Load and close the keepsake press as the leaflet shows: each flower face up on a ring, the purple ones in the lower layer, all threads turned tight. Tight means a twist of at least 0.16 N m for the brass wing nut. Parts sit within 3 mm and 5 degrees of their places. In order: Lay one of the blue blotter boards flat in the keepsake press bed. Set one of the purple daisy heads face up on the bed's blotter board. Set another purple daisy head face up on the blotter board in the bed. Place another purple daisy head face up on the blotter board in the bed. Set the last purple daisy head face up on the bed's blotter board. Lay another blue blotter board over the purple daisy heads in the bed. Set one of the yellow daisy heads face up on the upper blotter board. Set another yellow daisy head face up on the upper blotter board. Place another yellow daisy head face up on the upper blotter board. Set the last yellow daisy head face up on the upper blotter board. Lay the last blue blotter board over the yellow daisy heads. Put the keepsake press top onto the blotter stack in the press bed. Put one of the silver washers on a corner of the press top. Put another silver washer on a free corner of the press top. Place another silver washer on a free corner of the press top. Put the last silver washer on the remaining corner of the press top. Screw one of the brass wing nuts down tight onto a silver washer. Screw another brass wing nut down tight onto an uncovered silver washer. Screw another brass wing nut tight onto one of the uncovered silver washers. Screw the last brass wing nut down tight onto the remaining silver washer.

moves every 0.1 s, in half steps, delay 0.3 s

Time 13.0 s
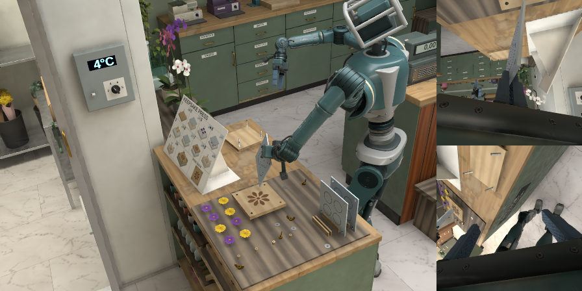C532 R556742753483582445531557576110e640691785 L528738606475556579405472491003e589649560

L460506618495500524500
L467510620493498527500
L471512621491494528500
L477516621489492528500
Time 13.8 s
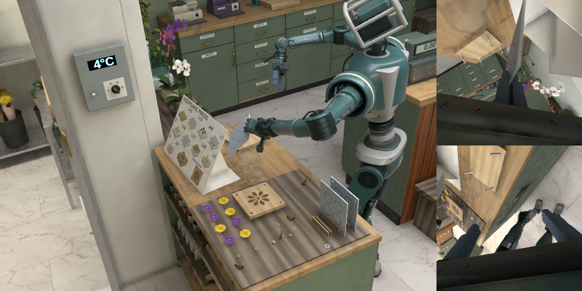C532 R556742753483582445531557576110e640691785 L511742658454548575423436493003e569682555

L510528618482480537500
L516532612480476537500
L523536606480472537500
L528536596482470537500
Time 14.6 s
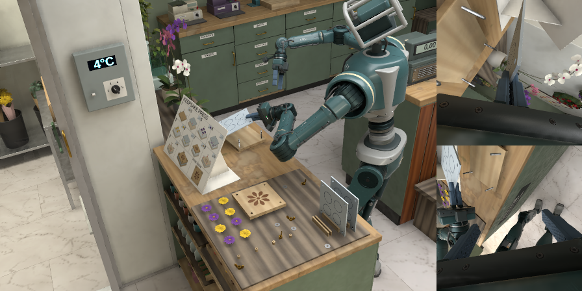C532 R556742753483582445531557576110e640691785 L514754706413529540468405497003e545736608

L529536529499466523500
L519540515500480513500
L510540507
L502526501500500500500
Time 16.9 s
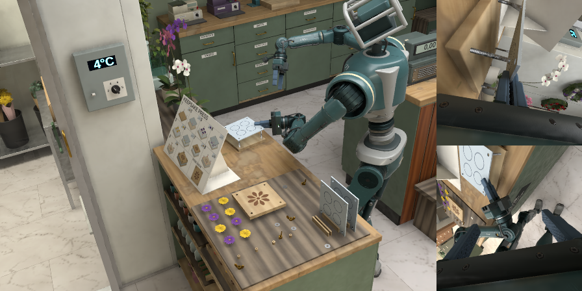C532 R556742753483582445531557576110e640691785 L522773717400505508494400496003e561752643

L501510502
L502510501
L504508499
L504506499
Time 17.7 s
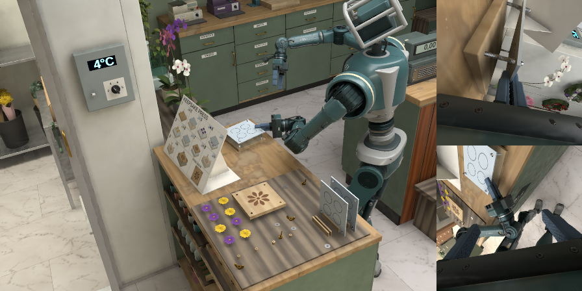C532 R556742753483582445531557576110e640691785 L523777717400505508495400496003e563753643

L502500499500500500540
L500500500500500500539
hold
hold
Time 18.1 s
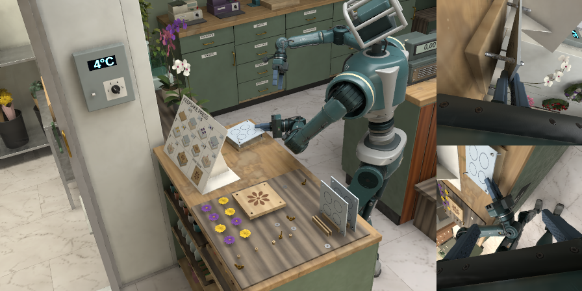C532 R556742753483582445531557576110e640691785 L523777717400505508495400496012e563753643

hold
hold
hold
hold
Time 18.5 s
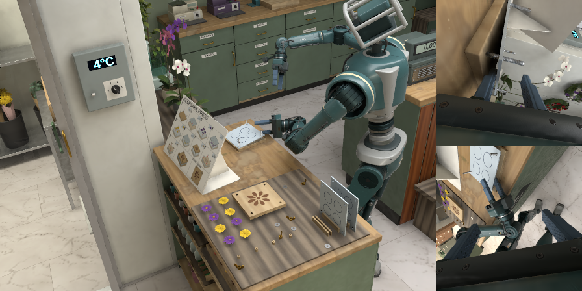C532 R556742753483582445531557576110e640691785 L523777717400505508495400496047e563753643

hold
L529500498501500496500
L557500496500500492506
L567496493497500484500e512508497
L563496486497504476500e513514480
L546500464496522480500e499518427
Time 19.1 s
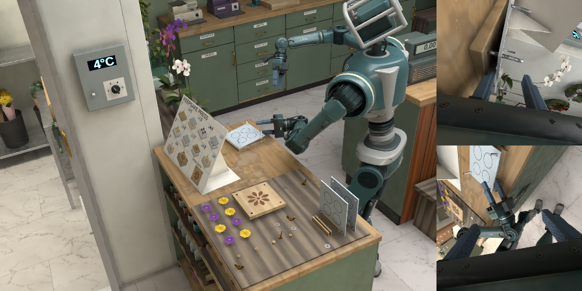C532 R555742753483582445531557576110e640691785 L527777717401508508492400496046e564754643

L528502440497540490500
L511498418496548495500
L497498405493548496500
L482496397489546497500
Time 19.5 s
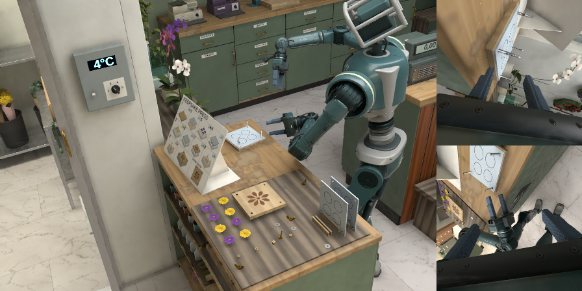C532 R556742753483582445531557576110e640691785 L539776711404522519478402500052e566757635

L469492388484544496500
L456490386482538495500e470364346
L446492387480534495500e494354364
L440490388480530495500e520356384
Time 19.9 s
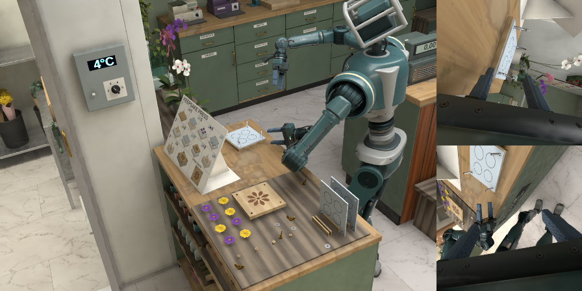C532 R556742753483582445531557576110e640691785 L538775690418527550478404515052e555746601

L440490388478526496500
L438492389476524497500
L436494389476522495500
L436492389472520491500
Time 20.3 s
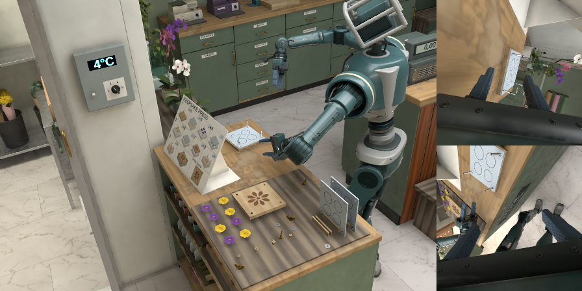C532 R556742753483582445531557576110e640691785 L527772665434539564481408535052e553715570

L438494389471520492500
L440496386470520490500
L443502383467518487500
L446502380465518487500
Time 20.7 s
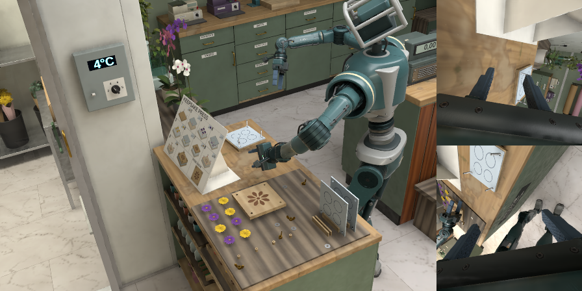C532 R556742753483582445531557576110e640691785 L513770641447555565485419556052e564692557

L453504382464520485500
L458508379459520483500
L465510375457518481500
L477512378456518479500
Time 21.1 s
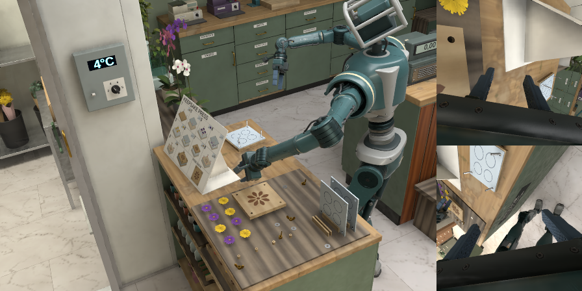C532 R556742753483582445531557576110e640691785 L500770614461574554488437577052e573687552

L485516379456518479500
L494518387458516477500
L502522393458516477500
L509530410463514480500
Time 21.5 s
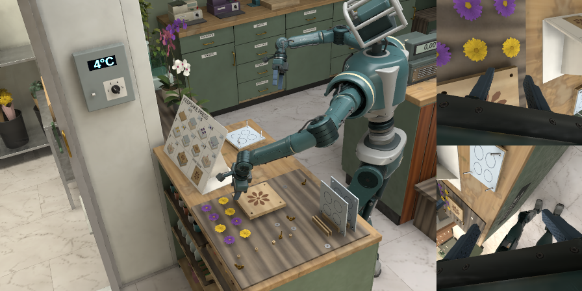C532 R556742753483582445531557576110e640691785 L494772587480593531493467594052e570687553

L511534432472510483500
L506524465485506492500
L501510489493504498500
hold
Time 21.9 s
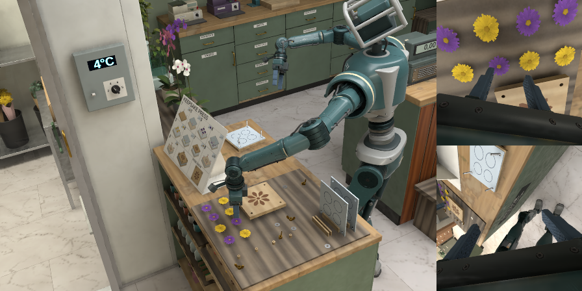C532 R556742753483582445531557576110e640691785 L494778564498600505500495600052e564691557

hold
hold
hold
L496514501
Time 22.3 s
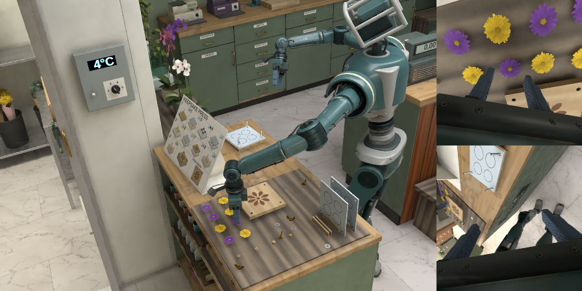C532 R556742753483582445531557576110e640691785 L495780561500600500502500600052e562693558

L492526500
L494528500
L498520499
L500510500
L500504500
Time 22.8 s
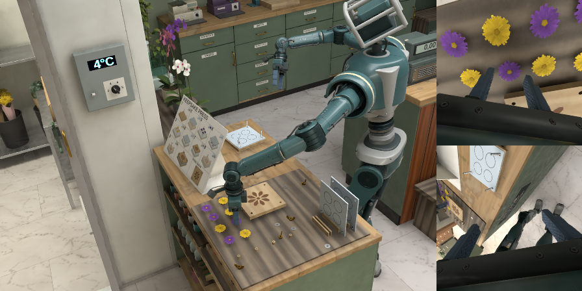C532 R556742753483582445531557576110e640691785 L494783561500600500502500600052e561695559

hold
L500500500500500500497
hold
L500500500500500500497
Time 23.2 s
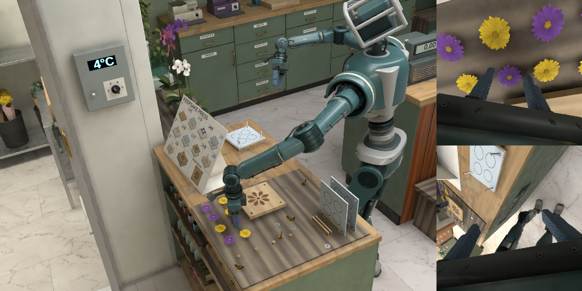C532 R556742753483582445531557576110e640691785 L494785561500600500502500600052e560696560

hold
L500500500500500500497
hold
L500500500500500500497
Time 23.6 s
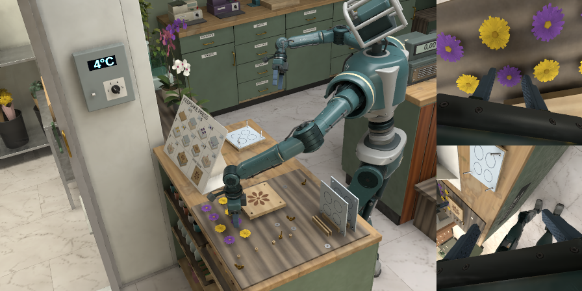C532 R556742753483582445531557576110e640691785 L494785561500600500502500600046e560696560

hold
L500500500500500500497
hold
L500500500500500500497
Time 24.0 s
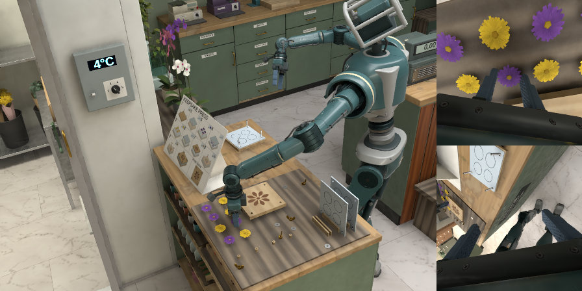C532 R556742753483582445531557576110e640691785 L494785561500600500502500600040e560696560

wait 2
L504468513
L510436533502500499500
L520424561506500498500
L526426588509500495500
L525428599509500495500
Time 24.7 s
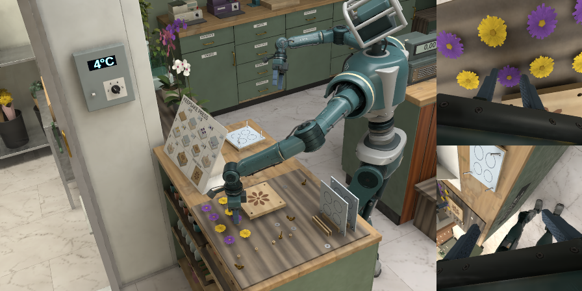C532 R555742753483582445531557576110e640691785 L494781564500600500502500600039e561695559

L524432603507500496500
L523434606507500496500
L520438611507502496500
L516444612505502496500
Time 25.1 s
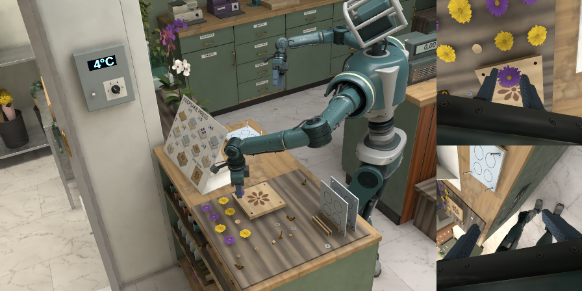C532 R556742753483582445531557576110e640691785 L499764583502600505502494600039e566689556

L512448618503500497500
L508454619503500497500
L506462619
L502472620501500498500e434528567
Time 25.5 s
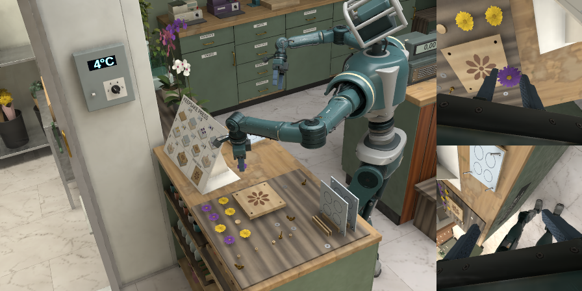C532 R556742753483582445531557576110e640691785 L503751607504599509503491600039e563691558

L499480623499500498500e434528580
L497488624e437526589
L494500623498500499500
L490508622496498501500
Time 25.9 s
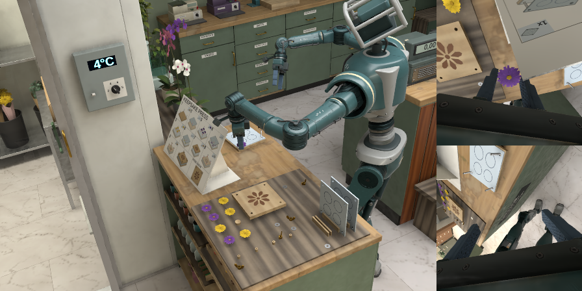C532 R556742753483582445531557576110e640691785 L504743634505599511502489599039e550698569

L489520620495496504500
L489530618495496504500
L490536615497498503500
L490546614495496504500
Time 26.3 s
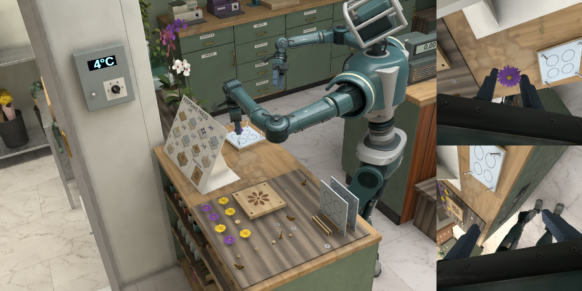C532 R556742753483582445531557576110e640691785 L502744662506599508501492600039e537704591

L489554612495494504500
L492558607495494506500
L494564606495494506500
L495570604495494506500
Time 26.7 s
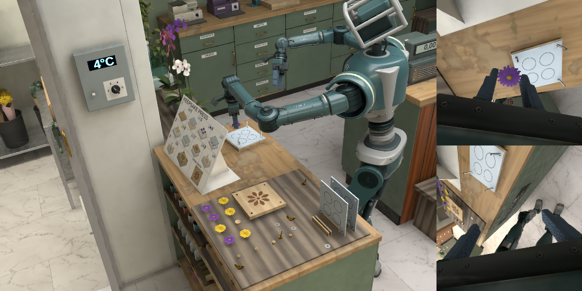C532 R556742753483582445531557576110e640691785 L500753687504600504498496600039e532707617

L496566593498494507500
L497542555
L498514515
L495504497
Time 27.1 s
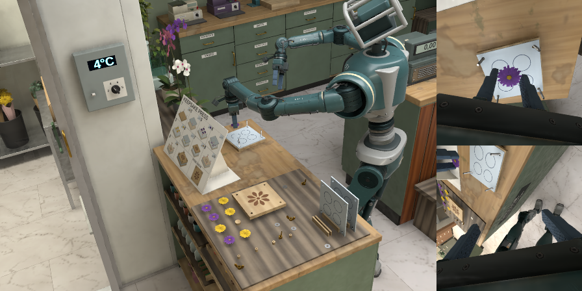C532 R556742753483582445531557576110e640691785 L499767711502600500493500600039e536710644

hold
hold
L500500500
hold
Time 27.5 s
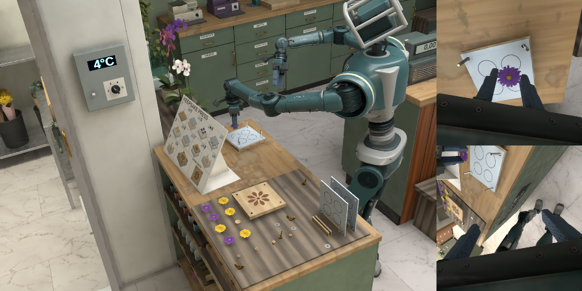C532 R556742753483582445531557576110e640691785 L498771715500600500492500600039e539711653

L500514500
L499538504
L498552507
L500552506
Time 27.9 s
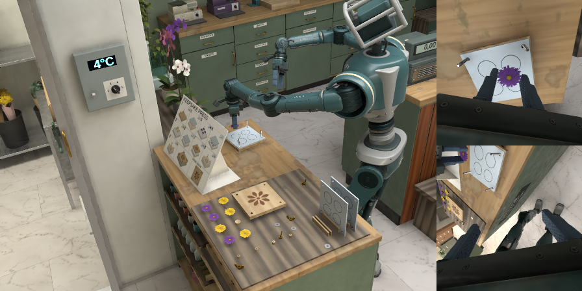C532 R556742753483582445531557576110e640691785 L498771715500600501492499600039e539711653

L501544504
L498530501
L498518501500498500508
L500508500
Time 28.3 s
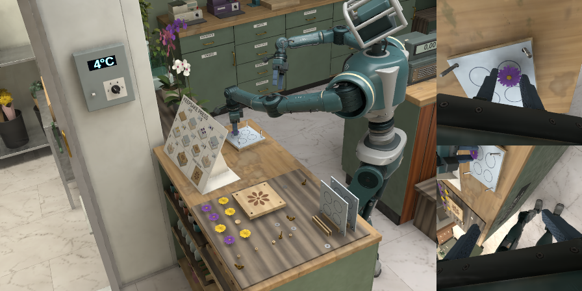C532 R556742753483582445531557576110e640691785 L498782716500600500492500600039e542714657

hold
hold
hold
hold
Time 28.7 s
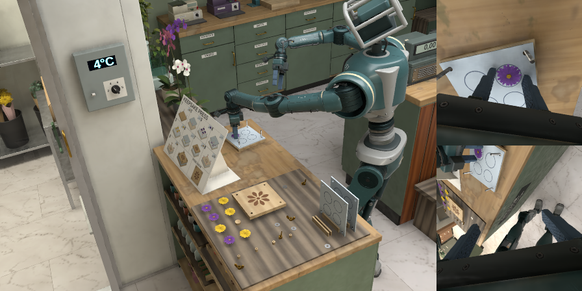C532 R556742753483582445531557576110e640691785 L498785716500600500492500600047e544716659

L500464500
L498426499498502501505
L491408490499502502500
L483406478499500504500
L470402463500500508500
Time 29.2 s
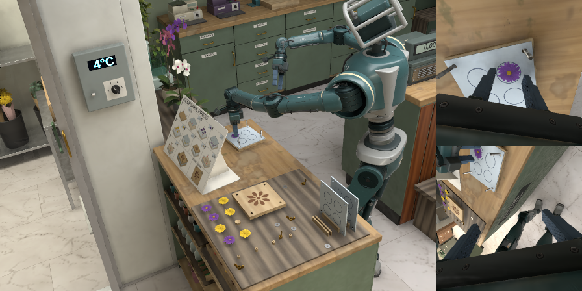C532 R556742753483582445531557576110e640691785 L498780716500600500492500600047e543715658

L463400452501502510500
L459400445500502508500
L458400442500502508500
L456406436500502508500
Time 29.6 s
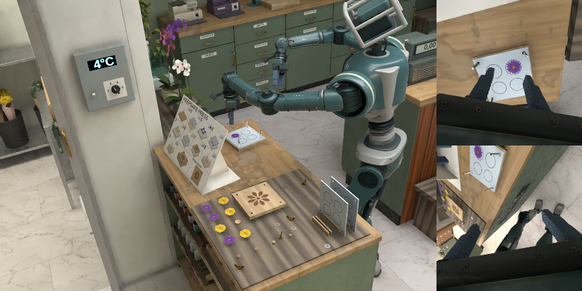C532 R556742753483582445531557576110e640691785 L493758710495600500493500600052e537706649

L456410429500502508500
L457418423502502508500
L456428415504504505500
L457442404503504503500
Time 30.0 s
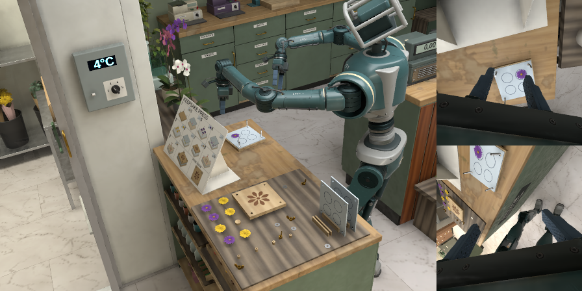C532 R556742753483582445531557576110e640691785 L484736696487599501494499600052e532697637

L459458397504504501500
L464476390504504499500
L469494386503504497500
L474512385503504497500
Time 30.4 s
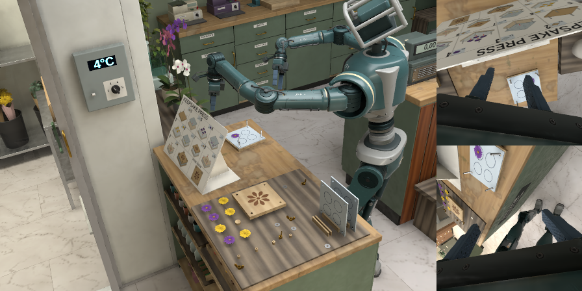C532 R556742753483582445531557576110e640691785 L474721676483599504497496600052e530690623

L478526383503504495500
L485536386502502493500
L488544387500502494500
L490550388498502492500
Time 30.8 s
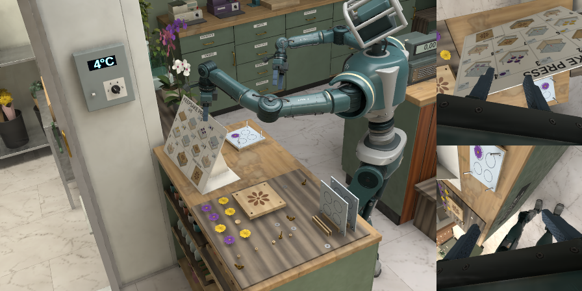C532 R556742753483582445531557576110e640691785 L468721651486599507500493600052e532690606

L492552388498502492500
L497556390498502492500
L499558390496500493500
L498558392494500495500
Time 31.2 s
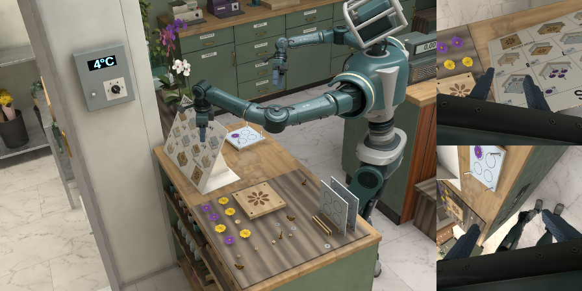C532 R556742753483582445531557576110e640691785 L466731625491599507502493600052e536694592

L499558390494500495500
L501558391494500493500
L502554399492500494500
L500532437
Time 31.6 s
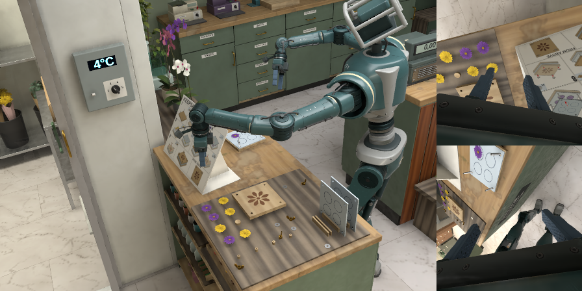C532 R556742753483582445531557576110e640691785 L465744601496600504502496600052e540697584

L501510481
hold
hold
hold
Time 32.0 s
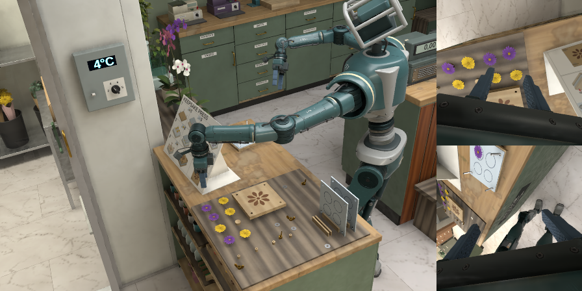C532 R555742753483582445531557576110e640691785 L466753583500600500502500600052e541699582

hold
R500504500 L500502500
R500516500e500514500 L500514500e496512501
R500530500e500532500 L500530500e498530501
R500542500e500542500 L498544501e499542502
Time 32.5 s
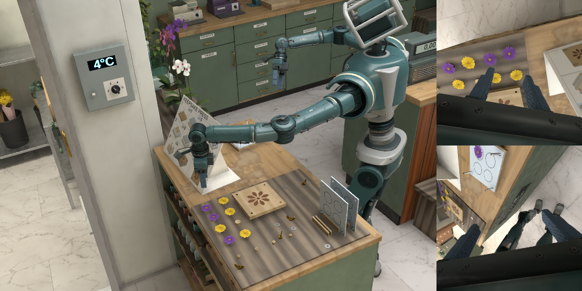C532 R556742753483582445531557576110e640691785 L466753583500600500502500600052e541699582

R500546500e500540500 L500546500e498542501
R500544500e500540500 L500544500e500538500
R500536500e500538500 L500538500e500536500
R500532500e500532500 L500532500e498534501
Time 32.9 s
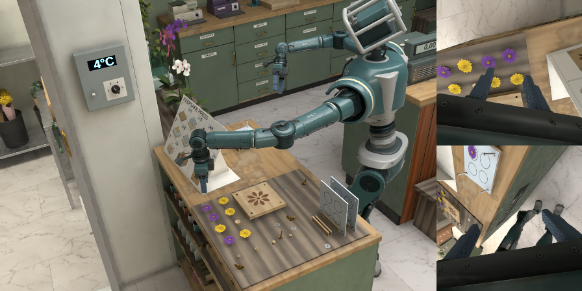C532 R556750753483582445531557576110e640697785 L466761583500600500502500600052e541705582

R500532500e500530500 L500532500e500532500
R500530500e500530500 L500530500e500530500
R500530500e500530500 L500528500e499528498
R500534500e500536500 L500534500e499534498
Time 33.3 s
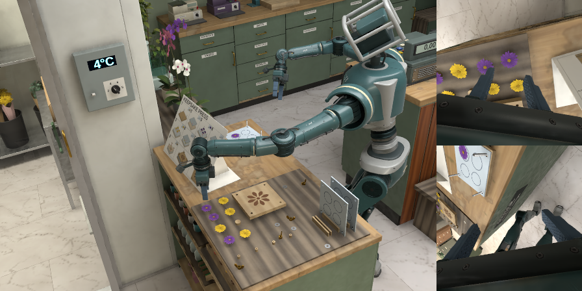C532 R556758753483582445531557576110e640705785 L466769583500600500502500600052e541713582

R500534500e500540500 L500534500e500540500
R500520500e500528500 L500522500e498532501
hold
R500500500
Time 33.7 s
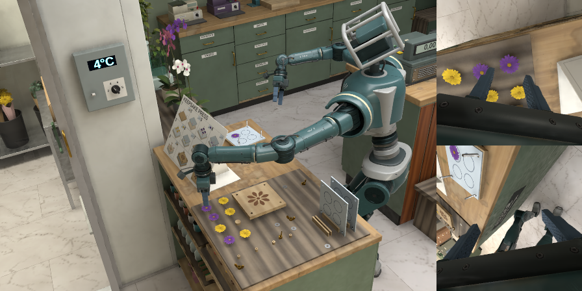C532 R556766753483582445531557576110e640713785 L466777583500600500502500600052e541720582

hold
hold
hold
L495518497
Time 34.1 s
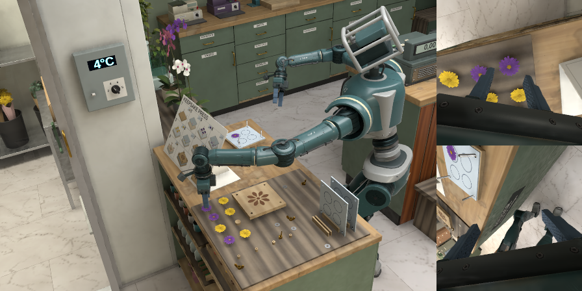C532 R556767753483582445531557576110e640716785 L466778583499600500502500600052e541724582

L491534496
L491534498
L496526501
L498514501
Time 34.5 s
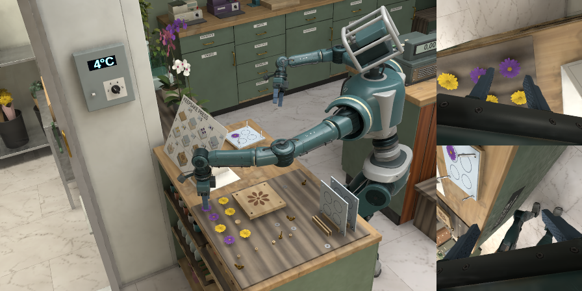C532 R556767753483582445531557576110e640716785 L465781583500600500502500600052e540725583

hold
hold
L500500500500500500497
hold
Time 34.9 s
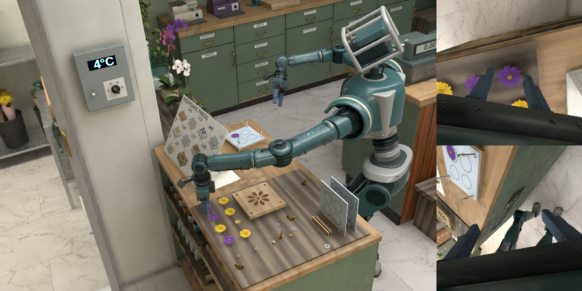C532 R556767753483582445531557576110e640716785 L464786583500600500502500600052e539727586

L500500500500500500497
hold
L500500500500500500497
hold
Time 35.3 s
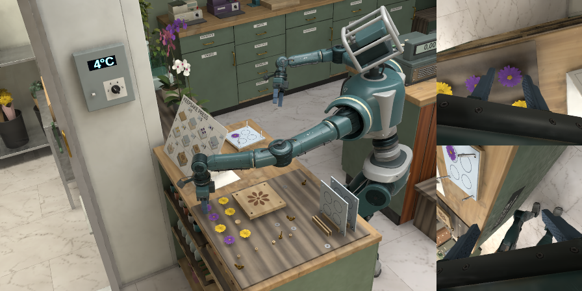C532 R556767753483582445531557576110e640716785 L464786583500600500502500600046e539727586

L500500500500500500497
hold
L500500500500500500497
hold
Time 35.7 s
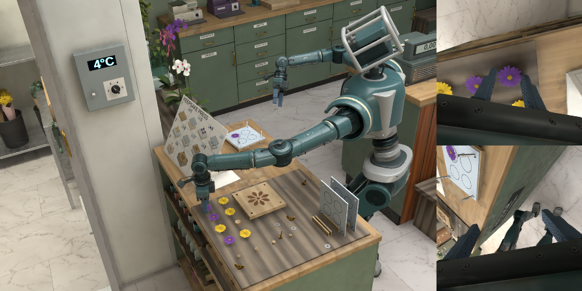C532 R556767753483582445531557576110e640716785 L464785583500600500502500600040e539727586

L500500500500500500497
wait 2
L510466505502500499500
L523432514506502498500
L544416529510504499500
L564414546515506500500
